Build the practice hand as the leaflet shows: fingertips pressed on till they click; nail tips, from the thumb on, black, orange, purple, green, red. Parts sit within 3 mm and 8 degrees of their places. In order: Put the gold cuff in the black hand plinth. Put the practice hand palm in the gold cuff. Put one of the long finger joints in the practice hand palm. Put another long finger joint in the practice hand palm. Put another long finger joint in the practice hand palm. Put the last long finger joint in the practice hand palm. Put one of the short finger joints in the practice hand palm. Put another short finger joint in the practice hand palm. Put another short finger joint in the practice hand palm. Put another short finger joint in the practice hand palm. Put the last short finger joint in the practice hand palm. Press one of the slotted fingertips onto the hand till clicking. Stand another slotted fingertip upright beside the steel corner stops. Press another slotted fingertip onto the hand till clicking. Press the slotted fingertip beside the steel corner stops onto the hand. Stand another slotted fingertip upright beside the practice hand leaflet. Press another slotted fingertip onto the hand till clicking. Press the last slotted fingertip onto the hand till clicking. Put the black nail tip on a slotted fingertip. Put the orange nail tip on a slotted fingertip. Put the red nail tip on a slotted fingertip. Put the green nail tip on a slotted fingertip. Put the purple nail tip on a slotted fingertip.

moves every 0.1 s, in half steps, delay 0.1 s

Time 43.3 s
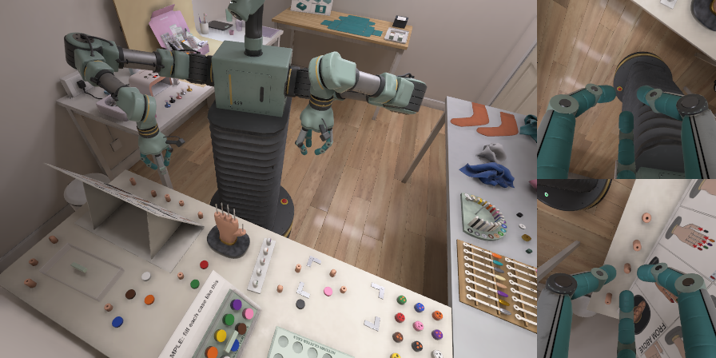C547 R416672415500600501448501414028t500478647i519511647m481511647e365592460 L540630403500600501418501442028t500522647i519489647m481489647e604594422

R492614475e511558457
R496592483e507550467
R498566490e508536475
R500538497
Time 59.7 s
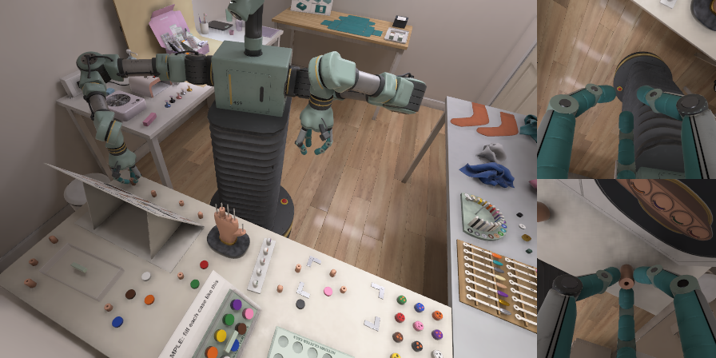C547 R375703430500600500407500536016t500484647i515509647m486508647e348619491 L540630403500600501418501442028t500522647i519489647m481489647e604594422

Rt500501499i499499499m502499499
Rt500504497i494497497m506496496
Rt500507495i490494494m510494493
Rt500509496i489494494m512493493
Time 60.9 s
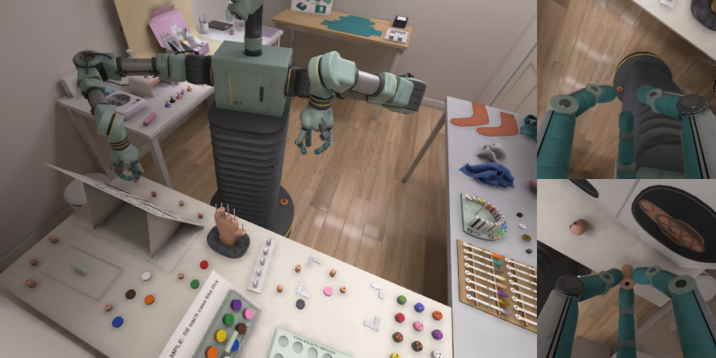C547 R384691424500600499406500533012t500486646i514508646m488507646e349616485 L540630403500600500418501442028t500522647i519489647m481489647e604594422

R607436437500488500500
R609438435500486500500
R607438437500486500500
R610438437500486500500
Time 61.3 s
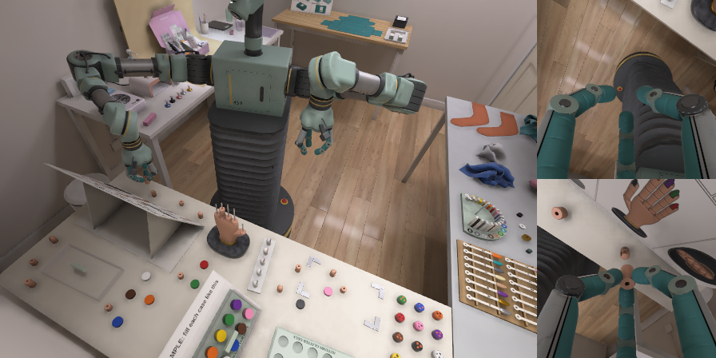C547 R401681414499600500404500526012t500486646i514508646m488507646e356608468 L540630403500600501418501442028t500522647i519489647m481489647e604593422

R610438437500486500500
R610438437500484500500
R609438435498484499500
R607440437498484499500
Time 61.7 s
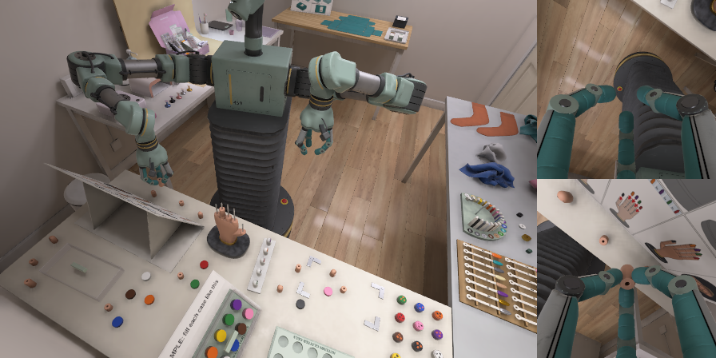C547 R419672403499600500402499518012t500487646i514508646m488507646e367601452 L540630403500600501418501442028t500522647i519489647m481489647e604593422

R607440437500484500500
R607440437500484500500
R609438435500484500500
R609438435498484499500i488495494
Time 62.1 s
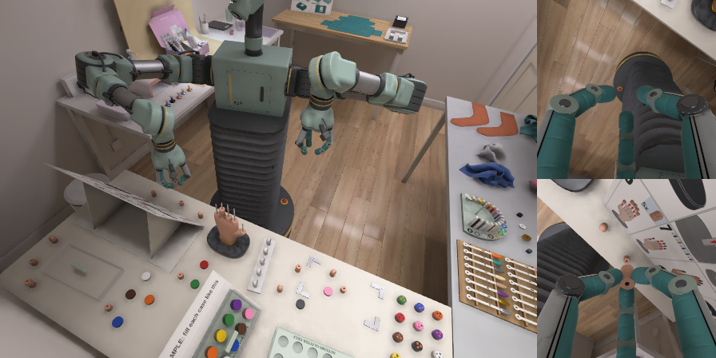C547 R437662392499600500400499509012t500487646i514508646m488507646e381595438 L540630403500600501418501442028t500522647i519489647m481489647e604593422

R607438437498484499500
R607440437498486499500
R607440437500486500500
R607440437500488500500
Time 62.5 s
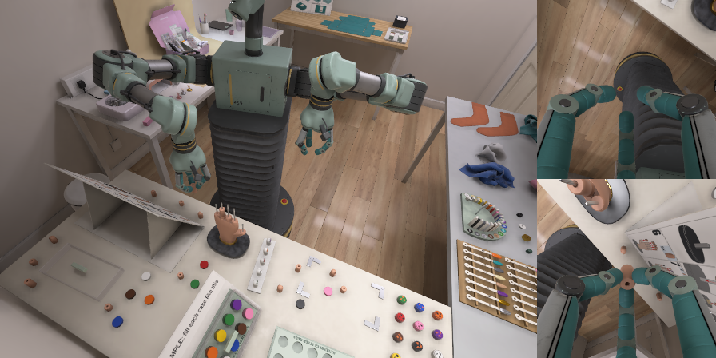C547 R455653381499600500400499501012t500487646i513508646m488507646e399589428 L540630403500600501418501442028t500522647i519489647m481489647e604593422

R606440438498488499500
R602448440498490499500
R592460445498492499500
R569482459498494499500
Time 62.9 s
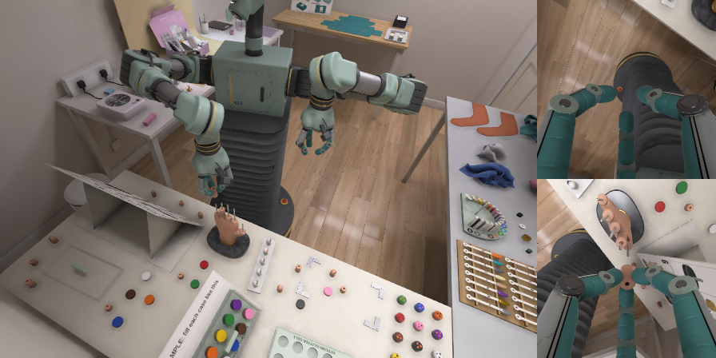C547 R472644371499600500400499494012t500487646i513508646m488507646e421585422 L540631403500600501418501442028t500522647i519489647m481489647e604593422

R546500474
R522508487
hold
hold
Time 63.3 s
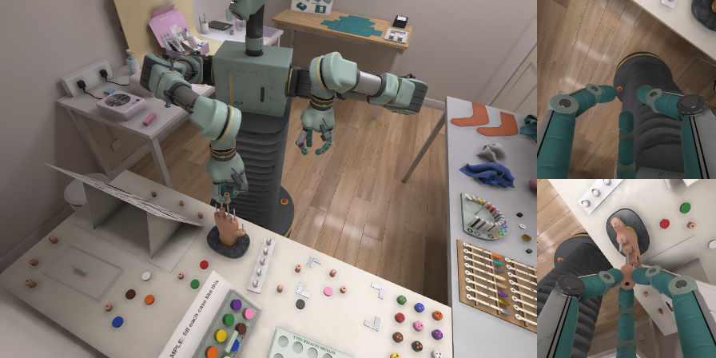C547 R480643366500600500400500492012t500487646i513508646m488507646e434587420 L540631403500600501418501442028t500522647i519489647m481489647e604593422

hold
hold
hold
R499498504
R498498506
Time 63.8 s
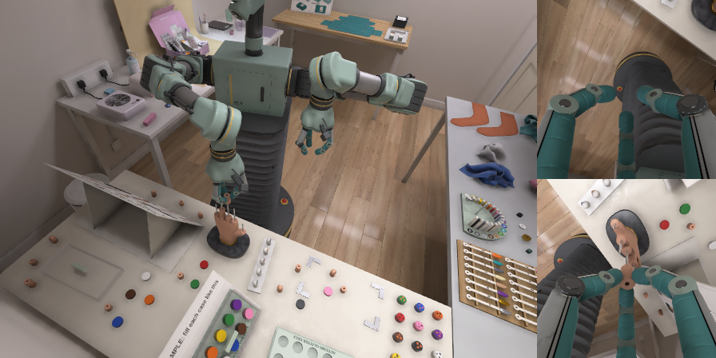C547 R480644366500600500400500492012t500487646i513508646m488507646e435587420 L540630403500600501418501442028t500522647i519489647m481489647e604593422

R495498506m511495494
hold
R496498505
hold
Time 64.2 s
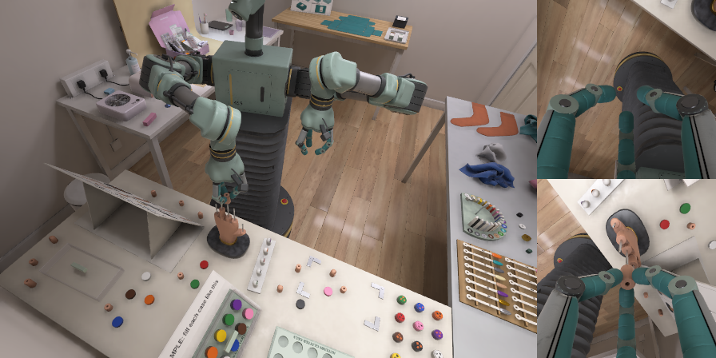C547 R480644366500600500400500492012t500487646i513508646m488507646e434587420 L540630403500600501418501442028t500522647i519489647m481489647e604593422

hold
R498502506500498500500
R496506507
R495510506
R496512505
R497514503
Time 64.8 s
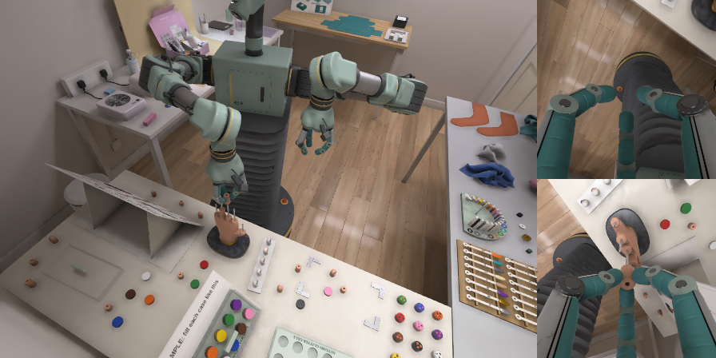C547 R480645366500600500400500491012t500487646i513508646m488507646e433587420 L540630403500600501418501442028t500522647i519489647m481489647e604593422

R499514504
R499514504
R499512504
hold
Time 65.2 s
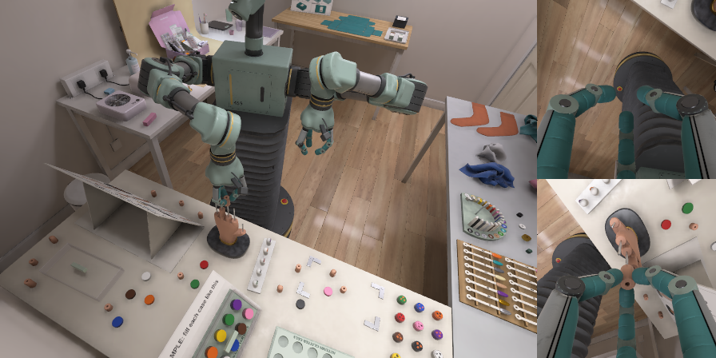C547 R480647366500600500400500491012t500487646i513508646m488507646e433589419 L540631403500600501418501442028t500522647i519489647m481489647e604593422

hold
hold
hold
R497514503
R497530503
